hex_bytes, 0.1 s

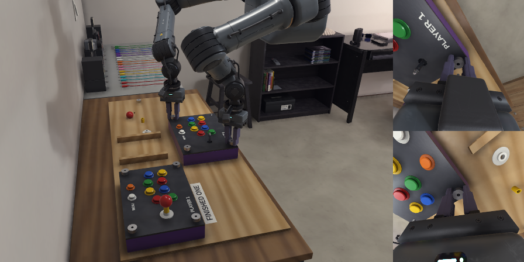R -102 639 1362, 0 100 0, -98 0 21, 22. L 129 639 1142, 0 100 0, 85 0 -53, 22. Base. Camera 720, 0 46 89, 100 0 0

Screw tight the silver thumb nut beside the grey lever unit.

800800800801800AAFD108008008007FF801A8CDC7800800800
